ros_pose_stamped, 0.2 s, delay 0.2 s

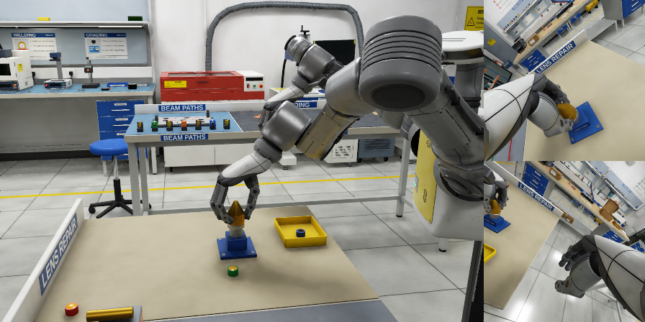R 510 -81 1012, 0 0 -100, 97 25 0, 30, tips 15 28 134, 25 74 135, 7 74 135, -11 75 131. L 568 248 907, 0 1 -100, -93 -38 0, 30, tips 15 -29 134, 25 -74 135, 6 -75 135, -11 -69 131. Camera 396 1100 1282, 18 -94 -28, -98 -18 0
right_pose: {position: {x: 0.5100, y: -0.0811, z: 1.0120}, orientation: {x: 0.614, y: 0.789, z: 0.001, w: 0.000}}
right_gripper: {position: 0.0297}
right_thumb: {thumb_x: 0.0148, thumb_y: 0.0279, thumb_z: 0.1342}
right_index: {index_x: 0.0253, index_y: 0.0738, index_z: 0.1351}
right_middle: {middle_x: 0.0068, middle_y: 0.0738, middle_z: 0.1350}
right_ring: {ring_x: -0.0112, ring_y: 0.0746, ring_z: 0.1314}
left_pose: {position: {x: 0.5680, y: 0.2478, z: 0.9067}, orientation: {x: -0.830, y: 0.558, z: 0.003, w: 0.003}}
left_gripper: {position: 0.0295}
left_thumb: {thumb_x: 0.0150, thumb_y: -0.0288, thumb_z: 0.1338}
left_index: {index_x: 0.0252, index_y: -0.0744, index_z: 0.1353}
left_middle: {middle_x: 0.0064, middle_y: -0.0746, middle_z: 0.1352}
left_ring: {ring_x: -0.0111, ring_y: -0.0694, ring_z: 0.1311}

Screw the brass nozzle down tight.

right_pose: {position: {x: 0.5099, y: -0.0808, z: 1.0120}, orientation: {x: 0.614, y: 0.789, z: 0.000, w: 0.000}}
right_gripper: {position: 0.0298}
right_thumb: {thumb_x: 0.0152, thumb_y: 0.0279, thumb_z: 0.1342}
right_ring: {ring_x: -0.0111, ring_y: 0.0746, ring_z: 0.1314}
left_pose: {position: {x: 0.5692, y: 0.2490, z: 0.9064}, orientation: {x: -0.567, y: 0.824, z: -0.001, w: 0.000}}
left_gripper: {position: 0.0147}
left_thumb: {thumb_x: 0.0175, thumb_y: -0.0581, thumb_z: 0.1232}
left_index: {index_x: 0.0231, index_y: -0.0566, index_z: 0.1302}
left_middle: {middle_x: 0.0064, middle_y: -0.0639, middle_z: 0.1315}
left_ring: {ring_x: -0.0112, ring_y: -0.0697, ring_z: 0.1311}
